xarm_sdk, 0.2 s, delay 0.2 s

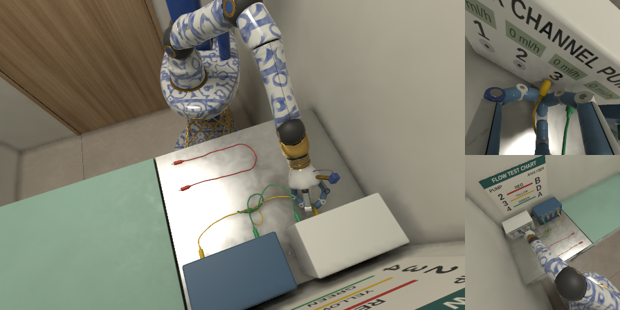R 620 425 45, 69 31 -65, 39 -92 -1, 4, tips 0 -14 133, 3 8 131, -7 3 131. Base. Camera 761 218 731, -43 -4 -90, -1 100 -4
arm.set_servo_cartesian([620.3, 424.8, 45.4, -178.7, -49.3, 22.1])
arm.set_gripper_position(25)
arm.move_thumb(0.0, -14.3, 133.4)
arm.move_index(2.8, 8.1, 131.3)
arm.move_middle(-6.8, 3.1, 130.9)
base.move(0.0, 0.0, 0.0)

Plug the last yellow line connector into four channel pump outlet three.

arm.set_servo_cartesian([620.4, 424.7, 45.3, -178.7, -49.3, 22.0])
arm.set_gripper_position(149)
arm.move_thumb(0.0, -23.2, 132.3)
arm.move_index(18.1, 13.3, 132.3)
arm.move_middle(-19.6, 11.3, 131.9)
